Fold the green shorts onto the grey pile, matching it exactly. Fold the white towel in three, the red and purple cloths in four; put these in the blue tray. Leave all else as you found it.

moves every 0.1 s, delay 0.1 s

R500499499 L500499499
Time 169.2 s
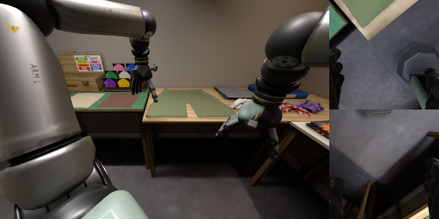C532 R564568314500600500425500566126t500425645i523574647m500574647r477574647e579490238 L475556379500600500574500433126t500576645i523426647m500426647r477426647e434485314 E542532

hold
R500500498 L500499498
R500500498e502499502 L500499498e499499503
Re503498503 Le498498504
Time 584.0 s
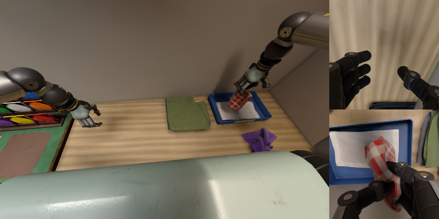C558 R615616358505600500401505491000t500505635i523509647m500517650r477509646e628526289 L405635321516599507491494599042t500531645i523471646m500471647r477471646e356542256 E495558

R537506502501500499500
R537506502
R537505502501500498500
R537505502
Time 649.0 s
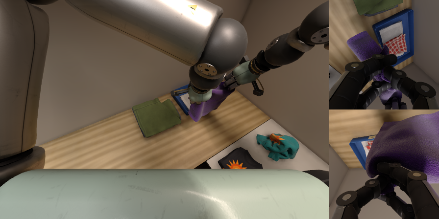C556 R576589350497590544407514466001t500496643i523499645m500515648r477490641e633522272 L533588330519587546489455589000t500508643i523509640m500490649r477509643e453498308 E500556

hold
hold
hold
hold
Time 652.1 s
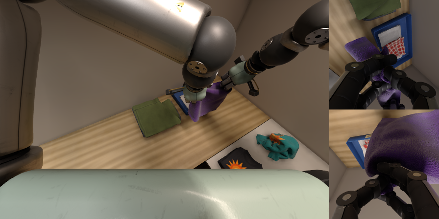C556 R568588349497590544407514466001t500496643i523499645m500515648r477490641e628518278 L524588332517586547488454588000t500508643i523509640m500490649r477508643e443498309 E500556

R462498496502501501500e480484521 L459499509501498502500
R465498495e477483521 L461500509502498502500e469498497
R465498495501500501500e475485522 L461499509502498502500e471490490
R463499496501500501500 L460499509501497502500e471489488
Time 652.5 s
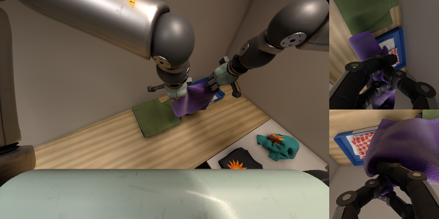C556 R552588348496589546406513467001t500497643i523499645m500515648r477490641e620511287 L508588336513586549487452587000t500508643i523509640m500490649r477508643e431495306 E500556

R462499496502500501500 L460499509501497502500e469496491
R462499496 L459499510501498502500e467503494
R463498496501500501500 L459499510501498502500e466505494
R463498496501501501500i500490495 L459499510502497502500e466506493
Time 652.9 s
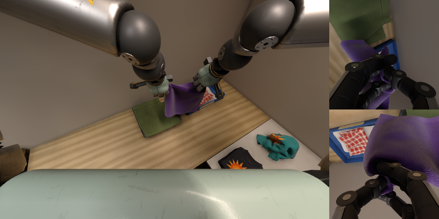C556 R536588347494588548406511467001t500497643i523499645m500515648r477490641e607506296 L491587341509586551486451586000t500508643i523509640m500490649r477508643e417495303 E500556

R463499496e463487517 L459499509502497502500e466507491
R466499495501500500500r500498499e463481510 L462499509501498502500e469507491
R479499496e476485504 L475499506501498502500
R494499498501500500500 L490499502
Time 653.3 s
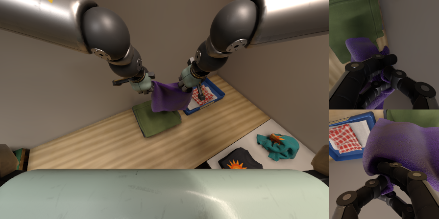C556 R521587345493587549406510468001t500497642i523500645m500515648r477490641e594499300 L476587344506585552485449585000t500508643i523509640m500490649r477507643e406496298 E500556

Lr500507496
hold
hold
hold
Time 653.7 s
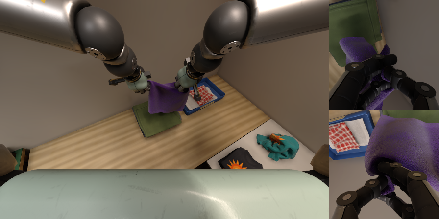C556 R521587345492587550406510469001t500497642i523500646m500515648r477489641e593499300 L475587344505585553485448584000t500508643i523509640m500490649r477507643e405496298 E500556

B498502504
R501500498 B492507514
B482515529
B473522543
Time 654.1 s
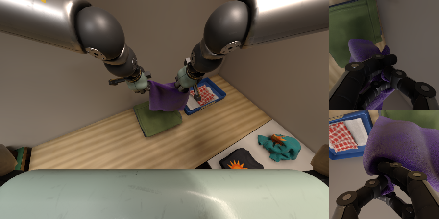C556 R520587345492587549406509468001t500497642i523500646m500515648r477489641e590498299 L475587344504585552485449585000t500508643i523509640m500490649r477507643e402496294 E500556

B466527555
B460531565
B456534570
B455535572
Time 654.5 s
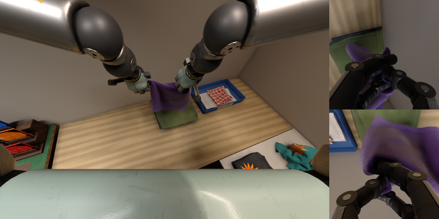C556 R520587345493587550406510468001t500497642i523500646m500515648r477489640e589498300 L475587344505585553485448584000t500508643i523509640m500490649r477507643e401496293 E500556

Rt500519488 B457533570
Rm500478491 B460531566
B466527556
B472522545
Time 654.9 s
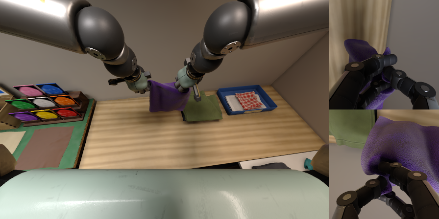C556 R521587345493586550406510469001t500497642i523501646m500516649r477489640e591499301 L475587345505585553485448584000t500508643i523509640m500490649r477506644e404496295 E500556

B481515531
B490508517
L503501503
hold
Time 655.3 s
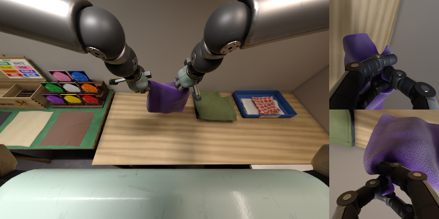C556 R521587346493586550406510469001t500498642i523501646m500516649r477489640e595499302 L476587345505585553485448584000t500508643i523509640m500490649r477506644e407497300 E500556

hold
hold
hold
hold
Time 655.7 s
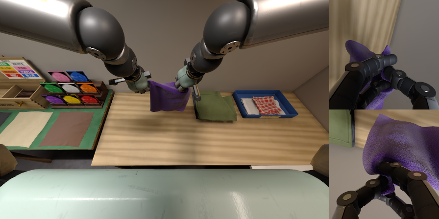C556 R521587345492587549406510469001t500498642i523501646m500516649r477489640e593499300 L475587344505585553485449584000t500508643i523509640m500490649r477506644e405496298 E500556

hold
hold
R501500500500500500500 L501500500500500500500
hold
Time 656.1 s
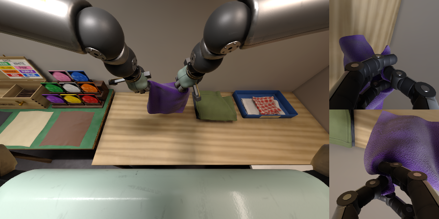C556 R521587345493587550406510469001t500498642i523501646m500516649r477489640e593499300 L475587345505585553485448584000t500508643i523509640m500490649r477506644e406496299 E500556

E498501
E488505
E479508
E478508
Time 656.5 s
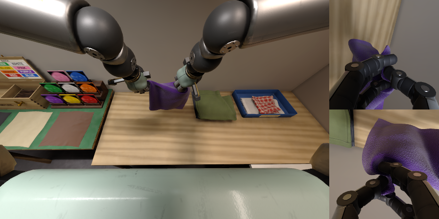C556 R518587346491586550406509466000t500498642i523501646m500516649r477489640e592499303 L472587344504585553483448584000t500508643i523509640m500490649r477506644e404496296 E499557

hold
hold
hold
hold
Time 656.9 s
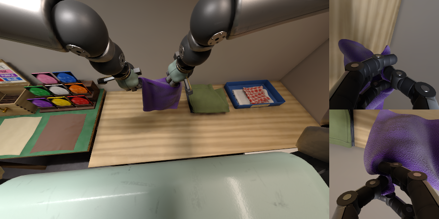C558 R510586347488586549409509461000t500498642i523501646m500516649r477489640e587498309 L465586342500585553478448583000t500508643i523509640m500490649r477506644e400496290 E495558

hold
hold
hold
hold
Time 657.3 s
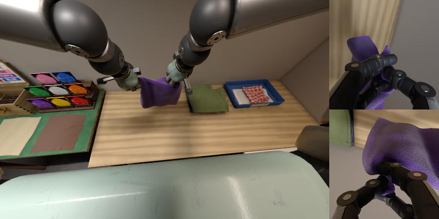C558 R510586347488586549409509460000t500498642i523501646m500516649r477489640e587498309 L465586342500585553478448583000t500508643i523509640m500490649r477506644e400496290 E495558

hold
hold
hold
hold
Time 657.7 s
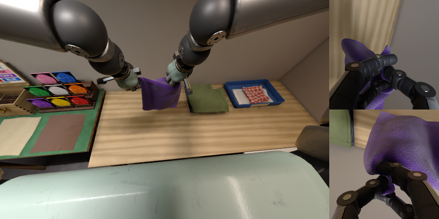C558 R510586347488586549409509460000t500498642i523501646m500516649r477489640e587498309 L465586342500585553478448583000t500508643i523509640m500490649r477506644e400496290 E495558

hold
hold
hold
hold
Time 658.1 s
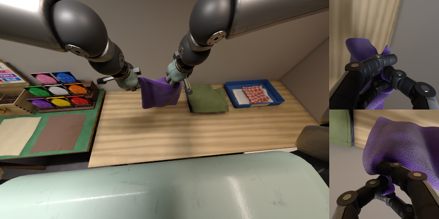C558 R510586347488586549409509460000t500498642i523501646m500516649r477489640e587498309 L465586342500585553478448583000t500508643i523509640m500490649r477506644e400496290 E495558

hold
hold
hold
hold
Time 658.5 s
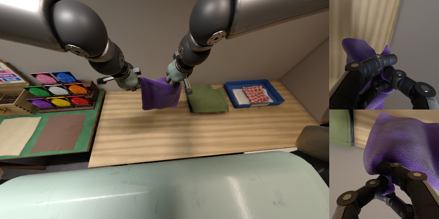C558 R510586347488586549409509460000t500498642i523501646m500516649r477489640e587498309 L465586342500585553478448583000t500508643i523509640m500490649r477506644e400496290 E495558

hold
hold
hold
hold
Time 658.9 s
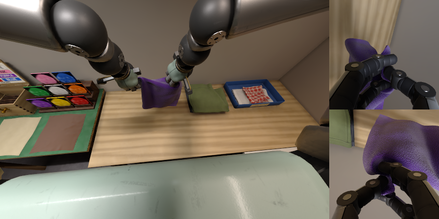C558 R510586347488586549409509460000t500498642i523501646m500516649r477489640e587498309 L465586342500585553478448583000t500508643i523509640m500490649r477506644e400496290 E495558

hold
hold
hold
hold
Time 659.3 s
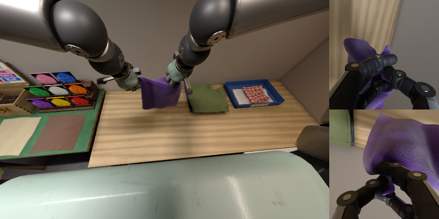C558 R510586347488586549409509460000t500498642i523501646m500516649r477489640e587498309 L465586342500585553478448583000t500508643i523509640m500490649r477506644e400496290 E495558

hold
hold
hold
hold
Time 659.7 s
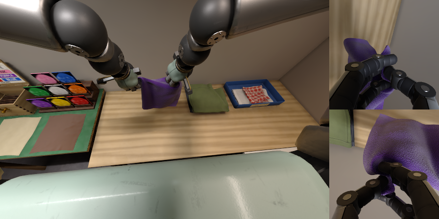C558 R510586347488586549409509460000t500498642i523501646m500516649r477489640e587498309 L465586342500585553478448583000t500508643i523509640m500490649r477506644e400496290 E495558

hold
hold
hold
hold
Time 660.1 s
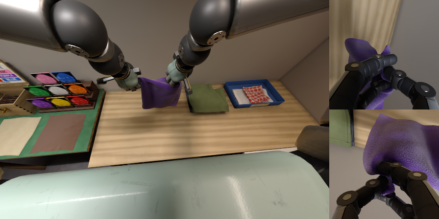C558 R510586347488586549409509460000t500498642i523501646m500516649r477489640e587498309 L465586342500585553478448583000t500508643i523509640m500490649r477506644e400496290 E495558

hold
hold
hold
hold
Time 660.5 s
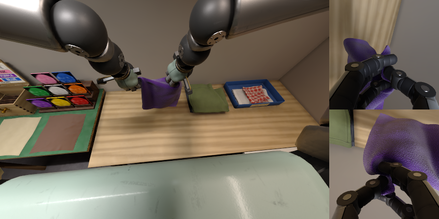C558 R510586347488586549409509460000t500498642i523501646m500516649r477489640e587498309 L465586342500585553478448583000t500508643i523509640m500490649r477506644e400496290 E495558

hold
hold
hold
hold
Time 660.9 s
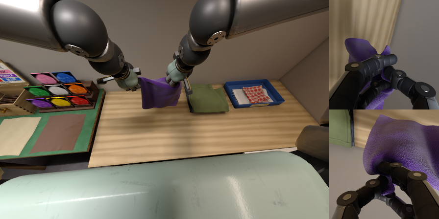C558 R510586347488586549409509460000t500498642i523501646m500516649r477489640e587498309 L465586342500585553478448583000t500508643i523509640m500490649r477506644e400496290 E495558

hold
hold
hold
R494505511501500499500 L493505512501498500500
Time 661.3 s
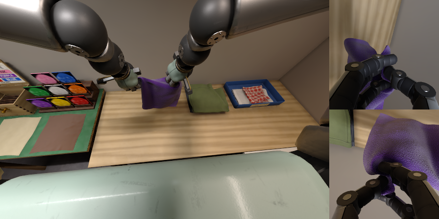C558 R510586347488586549409509460000t500498642i523501646m500516649r477489640e587498309 L465586342500585553478448583000t500508643i523509640m500490649r477506644e400496290 E495558

R487511523502501498500 L486511525501496499500
R484515529502501498500 L482515532501495499500
R483515530503501498500 L481515532502495499500
R484514528503501498500e474509513 L482513530503495499500e493515506
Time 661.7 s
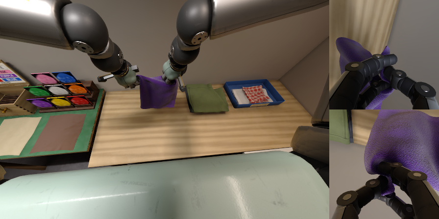C558 R505591357490585551408512462001t500498642i523501646m500516649r477489640e578502315 L460591352498584554473448581000t500508643i523509640m500490649r477506644e397502293 E495558

R486513526503501498500 L483513529502495499500e494514506
R486513526504501498500 L484513529502495499500e494515507
R486514527503501498500 L483514530502495499500e496517508
R485514529503501498500 L482514531502495499500e497517508
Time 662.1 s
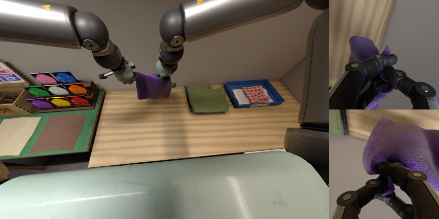C558 R497597369493583555408515464001t500498642i523501646m500516649r477489640e567506320 L453597365496583556467446578000t500508643i523509640m500490649r477506644e395508296 E495558

R485515529503501498500 L482514531502495499500e497516508
R488516524503501499500 L483515526502495499500e498516508
R490516520502501500500 L486517522503496498500e498516507
R492517518502501500500 L487517520503497498500e497517506
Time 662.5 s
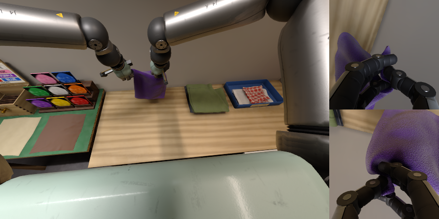C558 R491603380494582557407517467001t500498642i523501646m500516649r477489640e558513323 L447603376495582557462446575000t500508642i523509640m500490649r477505644e394514298 E495558

R492517518 L487517519502497499500
R491518518501501500500 L487517519502497499500
R492517519501501500500 L487518520502497499500
R492517519502501500500 L487518520502497499500
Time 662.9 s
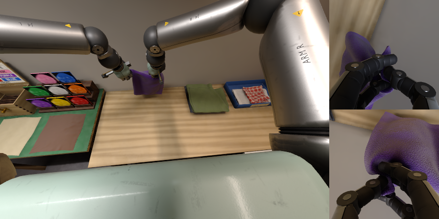C558 R486611389495581558407517468001t500498642i523501646m500516649r477489640e552520326 L442610385495581559458445572000t500508642i523509640m500490649r477505644e393520300 E495558

R493518516 L487518518502497499500
R495519507501501500500 L490519509501497498500
R499520498500501500500 L493520499500497498500
R501521494499501500500 L495521494500497499500
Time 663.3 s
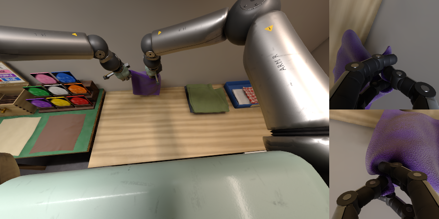C558 R482619394495580560406516470001t500498642i523501646m500516649r477489640e547526327 L438619390495580559454446570000t500508642i523509640m500490649r477505644e393526302 E495558

R501521492e495513502 L496521492499497499500
R502517486498500500500e497507501 L497516488e493517500
R503512481497500500500 L498511483498498500500e491515497
R505509478497501499500 L498509479497498500500e493510497
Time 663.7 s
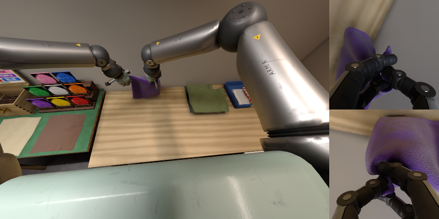C558 R481627390494582558406514470001t500498642i523501646m500516649r477489640e546529327 L437627386495582558451448570000t500508642i523509640m500490649r477505644e390531301 E495558

R505509477497501499500 L499508479497498500500e495504497
R505509478497501500500 L499509479497498500500e496504498
R505510478496501499500 L500510479497498500500e496505498
R505513477496501499500 L500513478497498500500e496506498
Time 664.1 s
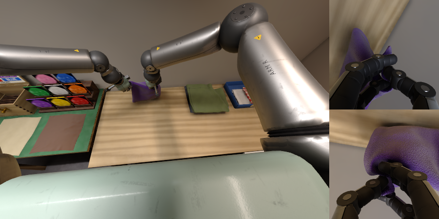C558 R482631381495584554405513471001t500498642i523501646m500516649r477489640e547530328 L438630377495584554450452572000t500508642i523509640m500490649r477504645e387533300 E495558

R505516476496501499500 L499517478497498499500e497507499
R506518476496501499500 L499519477497498499500
R506519476496501500500 L500518477497498500500
R506519476497501500500 L500518477496498500500
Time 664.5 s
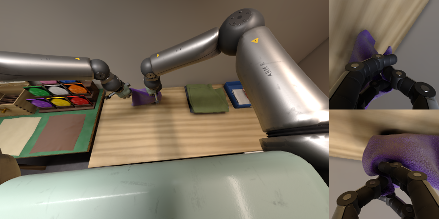C558 R483637371495587549405511472001t500498642i523501646m500516649r477489640e547534329 L438637367496587550448456573000t500508642i523509640m500490650r477504645e386535299 E495558

R506518476497501499500 L500519477496498500500
R506519475496501499500 L500519477497498500500
R505518476496501499500 L500518477497498500500
R506518476496501499500e497508500 L500518477496498499500
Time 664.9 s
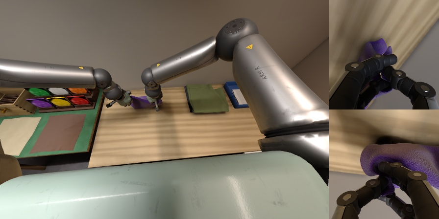C558 R483645361496589545404509473000t500498642i523501646m500516649r477489640e547539329 L439645357496589545447460575000t500507642i523509640m500490650r477504645e385539299 E495558

R506517477495501499500e497508500 L500517478496498499500e500507501
R505516478495500499500 L500517479496498500500e501509501
R505517478495500499500 L501516479495498500500e498516499
R506517477495501499500 L500517478495498500500e495521497
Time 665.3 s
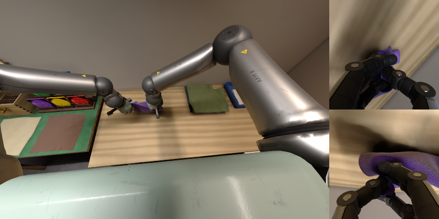C558 R484652352496592539404507473000t500498642i523501646m500516649r477489640e546542330 L440652348497592539445466576000t500507642i523509640m500490650r477504645e384543299 E495558

R505516477495501499500 L500517479496498500500
R505518476495501499500 L500518478496498500500
R506516477495501499500 L500516479495498499500
R506514477494501499500 L500514479495499499500
